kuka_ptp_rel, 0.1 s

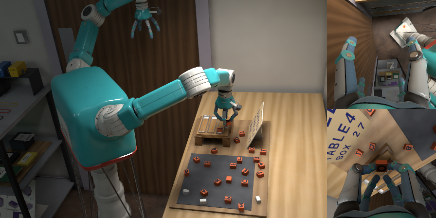R joints 111 51 -117 83 -55 63 77, 533 -233 130, 1 6 -100, -78 63 3, 23, tips 0 -22 123, 24 0 123, 0 14 120, -14 0 120. L joints 126 72 -88 85 -56 111 -47, 420 301 419, 0 0 -100, 0 -100 0, 126, tips 0 73 123, 73 0 123, 0 -73 123, -73 0 123. Torso joints 444. Base. Camera -295 -1533 1092, 33 80 -50, 89 -44 -11

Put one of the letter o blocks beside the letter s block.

R: PTP_REL {A1 1.05, A2 -1.31, A3 -1.48, A4 0.54, A5 0.81, A6 -1.99, A7 10.48}
R: GRIP(6.9)
R: SET_thumb({thumb_x 0.0, thumb_y 1.3, thumb_z 0.1})
